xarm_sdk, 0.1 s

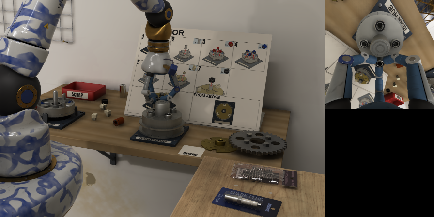R 500 -57 84, 0 0 -100, -52 85 0, 15, tips 0 -15 132, 13 9 132, -14 6 132. Base. Camera -496 -750 473, 79 53 -32, 57 -82 3
arm.set_servo_cartesian([500.4, -57.3, 83.9, 179.9, -0.1, -148.5])
arm.set_gripper_position(89)
arm.move_thumb(0.0, -15.3, 131.7)
arm.move_index(13.0, 8.5, 131.8)
arm.move_middle(-14.3, 6.2, 132.0)
base.move(0.0, 0.0, 0.0)

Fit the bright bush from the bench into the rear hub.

arm.set_servo_cartesian([500.5, -57.2, 83.7, 179.9, -0.1, -148.5])
arm.set_gripper_position(3)
arm.move_thumb(0.0, 1.6, 118.5)
arm.move_index(-10.4, -7.2, 108.7)
arm.move_middle(13.7, -3.9, 107.0)
base.move(-0.1, 0.1, 0.0)
